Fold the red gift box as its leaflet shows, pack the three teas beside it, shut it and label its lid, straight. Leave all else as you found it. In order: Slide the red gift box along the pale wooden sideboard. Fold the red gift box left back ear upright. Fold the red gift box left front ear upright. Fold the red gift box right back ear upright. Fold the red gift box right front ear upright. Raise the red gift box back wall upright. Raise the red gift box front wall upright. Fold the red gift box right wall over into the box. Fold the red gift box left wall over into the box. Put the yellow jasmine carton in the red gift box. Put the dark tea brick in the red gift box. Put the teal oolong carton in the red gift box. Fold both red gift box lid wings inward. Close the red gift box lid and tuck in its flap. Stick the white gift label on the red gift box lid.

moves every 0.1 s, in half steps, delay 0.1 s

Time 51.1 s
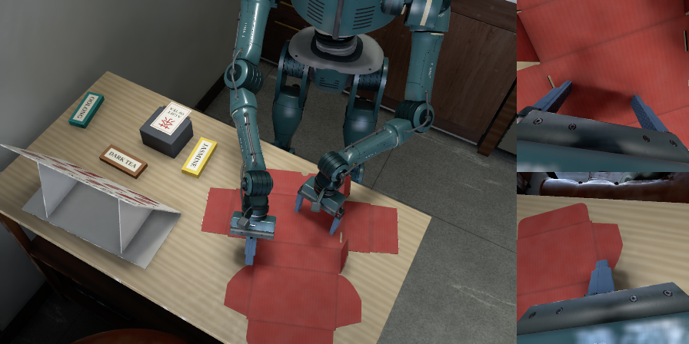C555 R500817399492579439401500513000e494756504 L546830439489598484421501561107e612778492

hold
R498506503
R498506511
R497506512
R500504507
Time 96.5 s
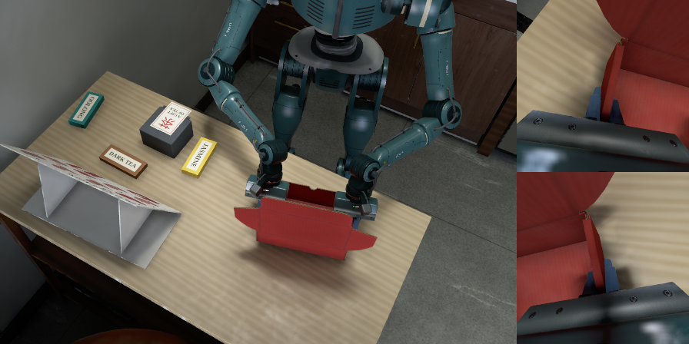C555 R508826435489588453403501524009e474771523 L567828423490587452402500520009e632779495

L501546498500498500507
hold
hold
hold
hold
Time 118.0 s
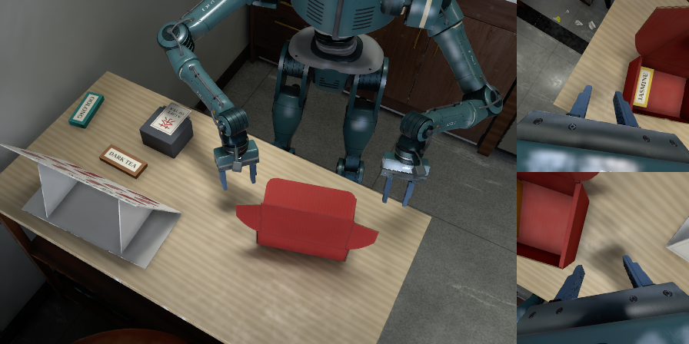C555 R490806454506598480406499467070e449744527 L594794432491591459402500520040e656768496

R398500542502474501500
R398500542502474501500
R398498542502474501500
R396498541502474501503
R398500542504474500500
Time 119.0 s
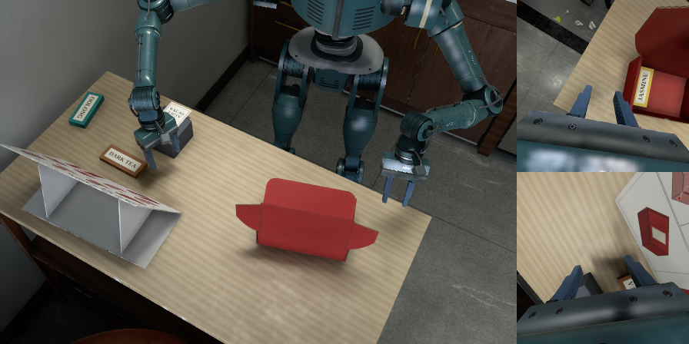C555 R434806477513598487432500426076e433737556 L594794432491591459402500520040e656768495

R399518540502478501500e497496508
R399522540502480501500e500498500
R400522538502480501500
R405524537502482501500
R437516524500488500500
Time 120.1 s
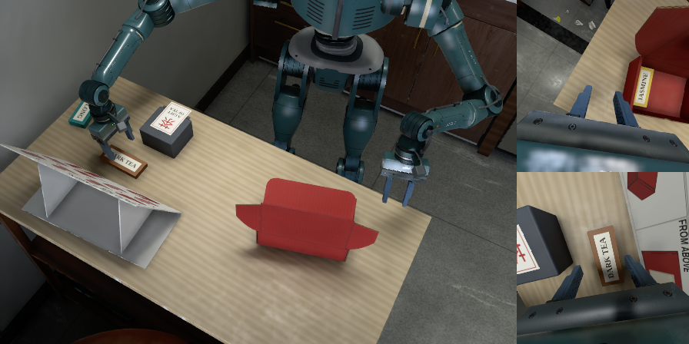C555 R405813488515598491449500414076e433738555 L594794432491591459402500520040e656767496

R492548495499500502500
R493558493
R495552497
R498546499
R499540502
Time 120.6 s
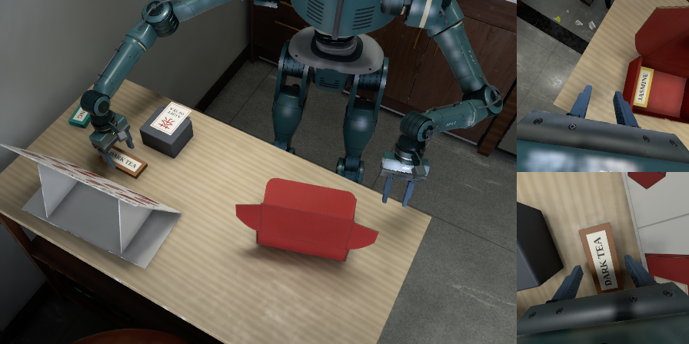C555 R403823487515598491449500414076e436744549 L594794432491591459402500520040e656767496

R500524500
R500508500
hold
R498500499502498501496
hold
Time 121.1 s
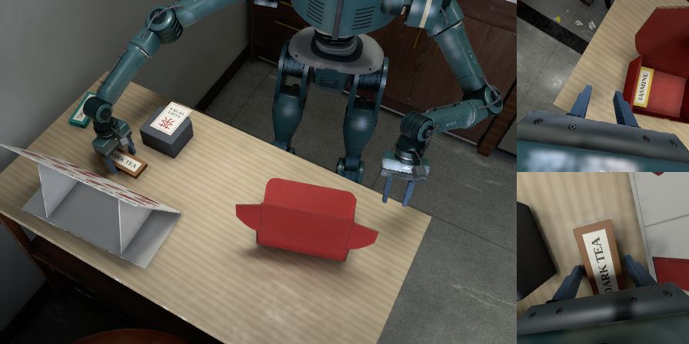C555 R403828487515598491448500414076e438747547 L594794432491591459402500520040e656767496

R500500500500500500496
hold
R502500501500500500496
hold
R500500500500500500496
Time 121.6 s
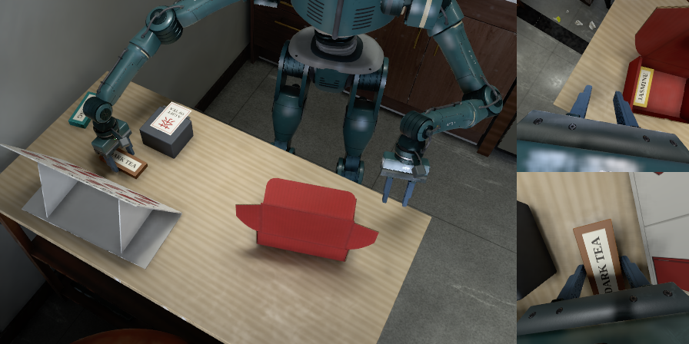C555 R403828487514599491449500414064e438747546 L594794432491591459402500520040e656767496

hold
R499500502500500500496
R500500500
R500500500500500500496
hold
R500500500500500500496
R500500500500500500505
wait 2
R500494500
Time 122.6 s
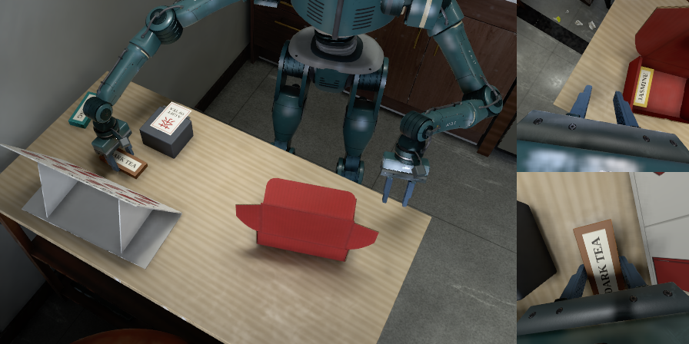C555 R403828487514599491449500414058e438747547 L594794432491591459402500520040e656767496

R500466500
R498434499
R498414499
R501418498e481458526
R501448498e489470514
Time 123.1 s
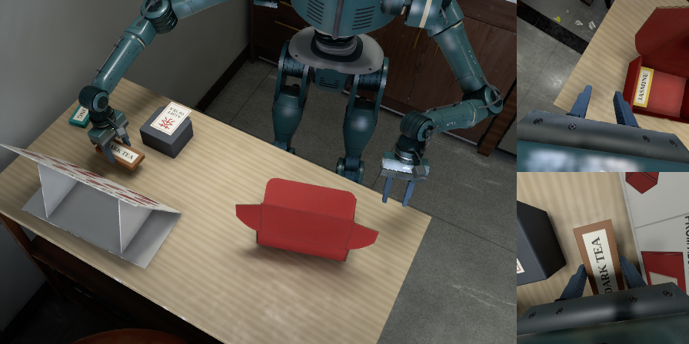C555 R403813487514599491449499414058e434739553 L594794432491591459402500520040e656768496

hold
hold
hold
hold
R540494485500510500500
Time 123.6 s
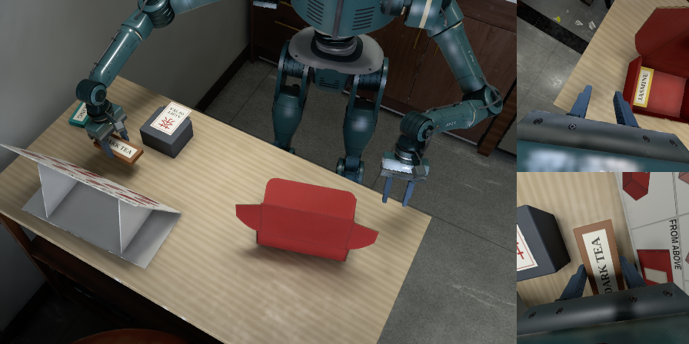C555 R403811487514599491449500414058e434738553 L594794432491591459402500520040e656768495

R580490468500520500500
R601486460500524500500
R598486461498524499500
R600486459498524499500
R600488459498526499500
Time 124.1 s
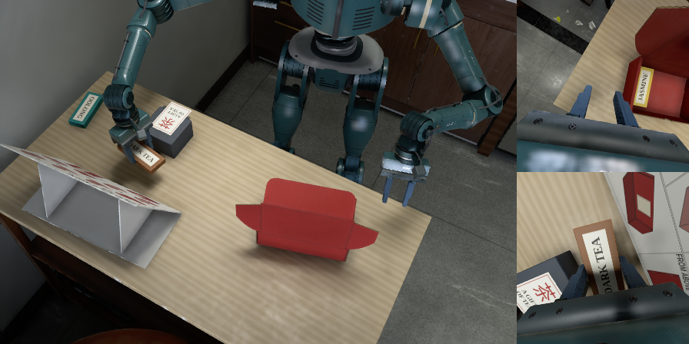C555 R424808479512599489435500424058e433737556 L594794432491591459402500520040e656768495

R600486459500526500500e506498480
R600486462500524500500e508498469
R598488461500524500500e511502464
R600488462498524499500
R600488462498524499500
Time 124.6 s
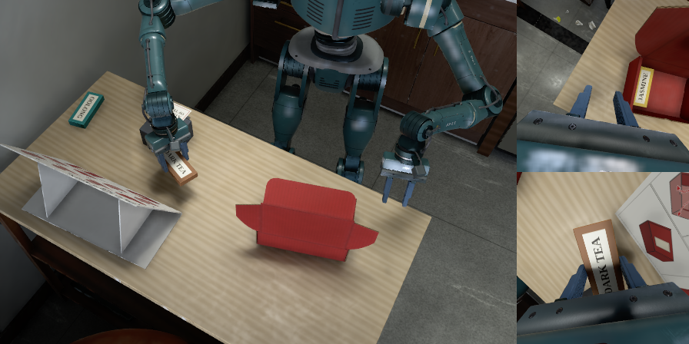C555 R450805469509599486420499441058e434737550 L594794432491591459402500520040e656768495

R598486461498524499500
R600490459501526498500
R601492460501526498500
R600496462500526500500e538508436
R598498461497528501500e544506435
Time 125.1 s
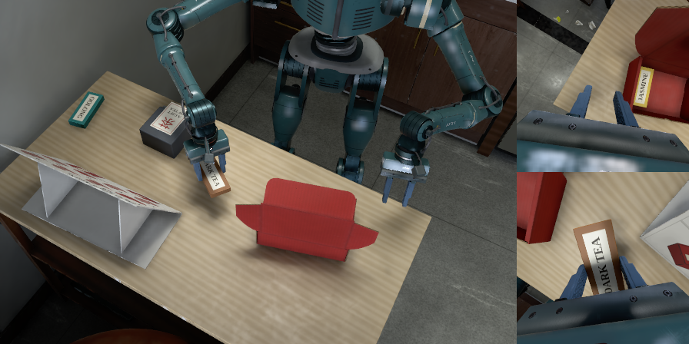C555 R479803458506599484408500462058e443741533 L594794432491591459402500520040e656768495

R598500461498530499500
R597502462500530500500
R598504461500528500500
R598504461500528500500
R598504461498530499500
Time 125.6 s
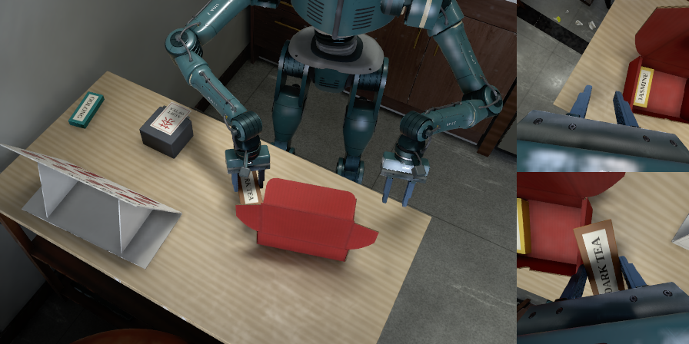C555 R504804447502599483401500487058e459744516 L594794432491591459402500520040e656767496

R598504461498530499500e581506443
R598504461498528499500e590504444
R598504461500528500500e596500450
R597504462500528500500
R591504465497526501500
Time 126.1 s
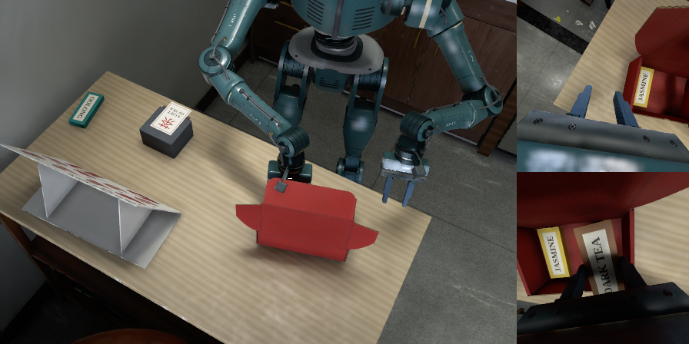C555 R530805437497599484401500514058e483745503 L594794432491591459402500520040e656768495

R559502478497516501500
hold
R498498499
hold
R500498500500500500500
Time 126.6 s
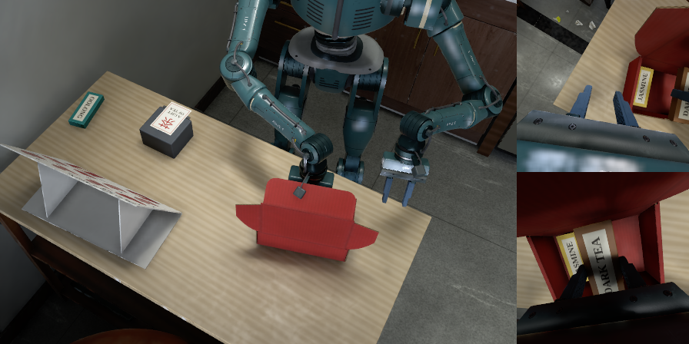C555 R537806434496598483402500521058e491745500 L593794432491591459402500520040e656768495

hold
hold
R500500500
R502514497
R503540492
R502566489
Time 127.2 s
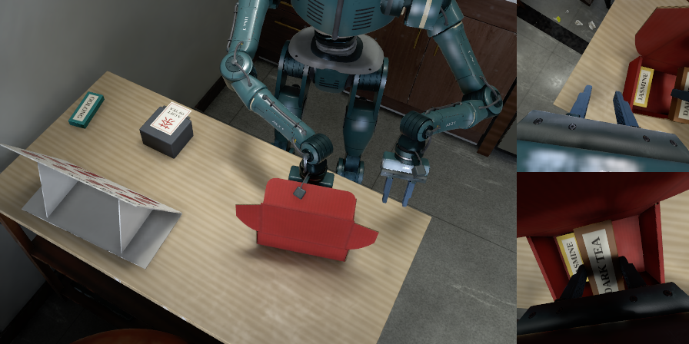C555 R537806434496598483402500521058e492746500 L594794432491591459402500520040e656768495

R498582492
R502576494
R508560495
R515540495
R515528495
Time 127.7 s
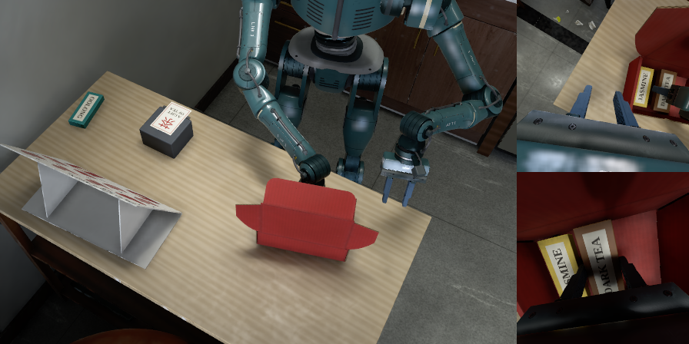C555 R538826431496598483402500521058e503754502 L594794432491591459402500520040e656768495

R511518498
R506508499
R504508500500500500510
R503508499502502501506
R502506501
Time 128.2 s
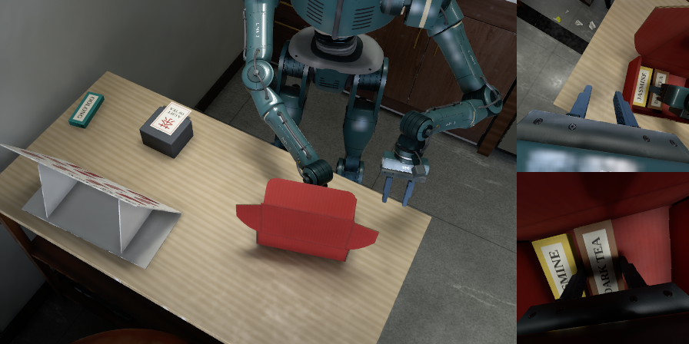C555 R540828431496598483402500521064e506754502 L594794432491591459402500520040e656768495

R499502502500500500500
R499492502
R499474502
R500450500e473474490
R501432503
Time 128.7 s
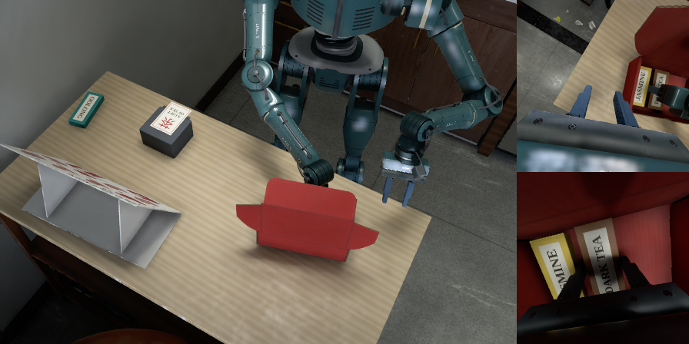C555 R540827431496598483402500521064e504754502 L594794432491591459402500520040e656768495

R500422504
R501416506
R502434504
R501466503
hold
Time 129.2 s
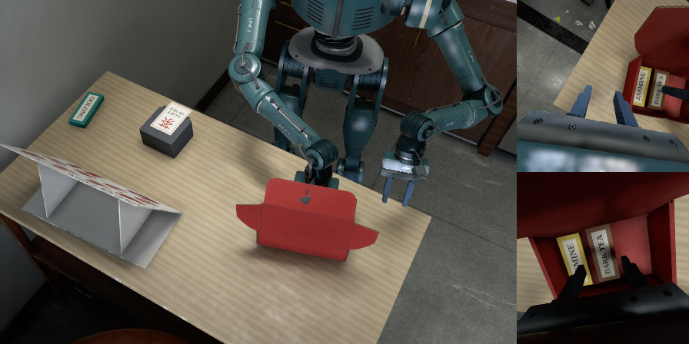C555 R540808432496598483402500521064e496746500 L594794432491591459402500520040e656768495

hold
hold
R462500523
R422500548500502500503
R398500560e376506542
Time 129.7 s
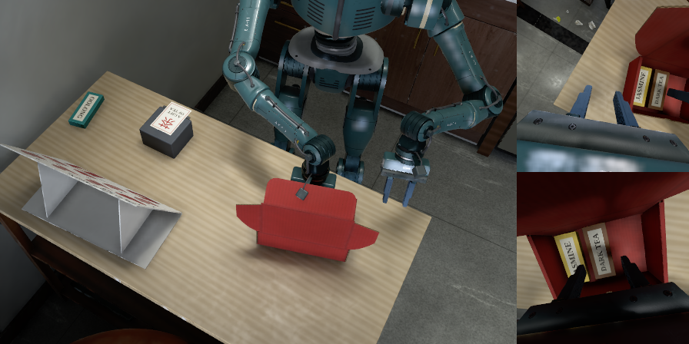C555 R536807435495598483402499521064e493746500 L594794432491591459402500520040e656768495

R399500562498502499504e384500547
R401500563
R401502563500502500500
R402500561
R401500563
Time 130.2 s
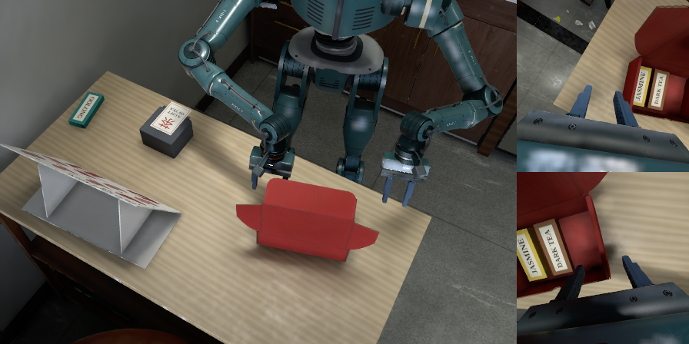C555 R510806451496598481403500523068e464747513 L594794432491591459402500520040e656768496

R401500563499502502500e421486575
R400500560499502502503e426478579
R402500561
R402500561
R402500561500502500500
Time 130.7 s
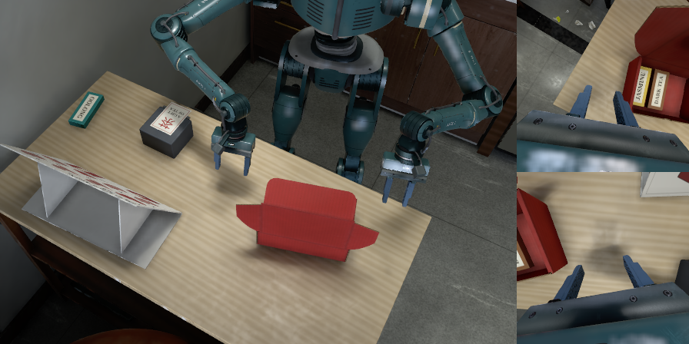C555 R482806469495598481403499524071e440743538 L594794432491591459402500520040e656768496

R402498561500502500503
R402498561500502500500
R402500561
R402500561499502502500
R402500561499502502503
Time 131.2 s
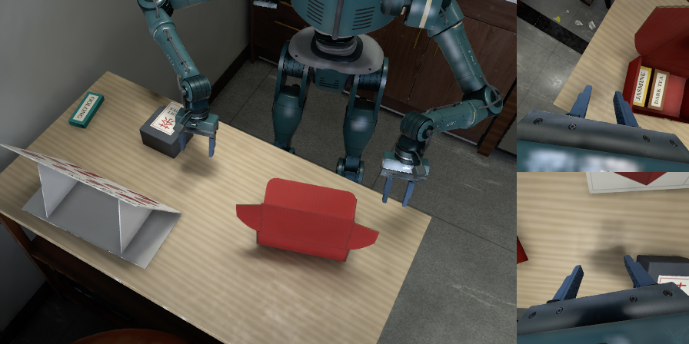C555 R459806483495598480403500525074e432737558 L594794432491591459402500520040e656768496

R402500561
R402500561500502500500
R404498562
R404498562
R401498563499502502500
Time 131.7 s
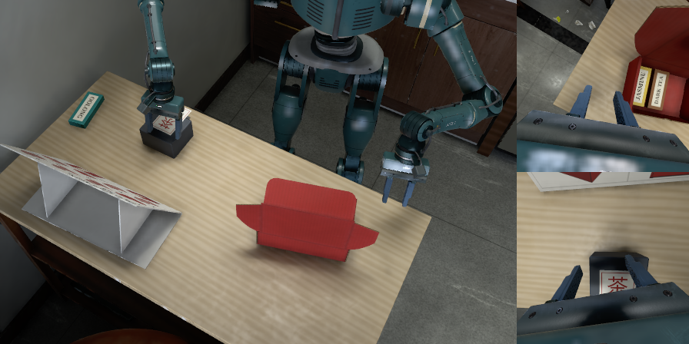C555 R434806499494598479404500527077e430728579 L594794432491591459402500520040e656768495

R401500563499502502504
R404500562
R404500562500500500504
R402502561498502499500
R403506559
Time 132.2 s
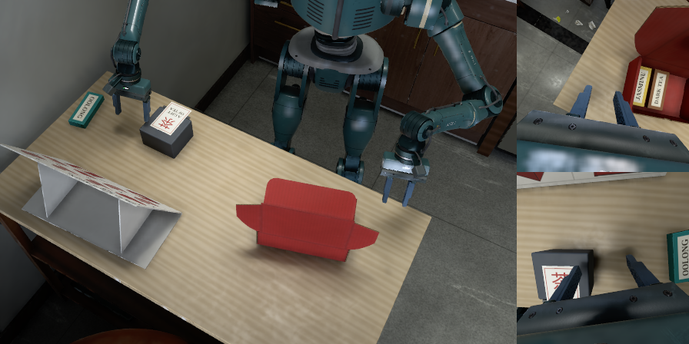C555 R406806516494597478404500528082e432720592 L594794432491591459402500520040e656768495

R403510559499502502500
R402514556
R402518556
R402520554
R402520554
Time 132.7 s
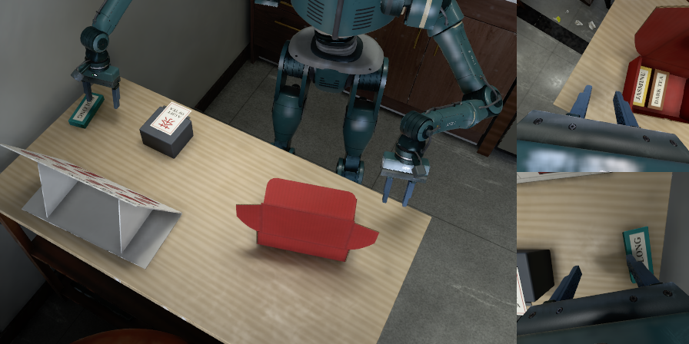C555 R383809529493597477404500529082e432720591 L594794432491591459402500520040e656768495

R408520551499500502500
R444512533
R477504514
hold
hold
